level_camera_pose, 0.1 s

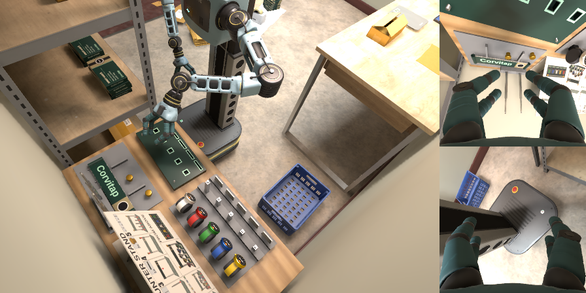R -98 1289 1294, 32 79 -52, -88 45 13, 112, tips 19 -66 131, 19 66 131, -19 66 131, -19 -66 131. L -161 859 562, -42 70 -57, 80 -1 -60, 39, tips 19 28 131, 19 -28 131, -19 -28 131, -19 28 131. Base. Camera 1880, 8 85 52, 100 -9 0
R476822574532579448412545513112t500500500i500500500m500500500r500500500 L460715391458570443580499440039t500500500i500500500m500500500r500500500 B500500500

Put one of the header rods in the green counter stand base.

L460715391458570442580499441040t500501500i500500499m500500499r500500499 B524516497
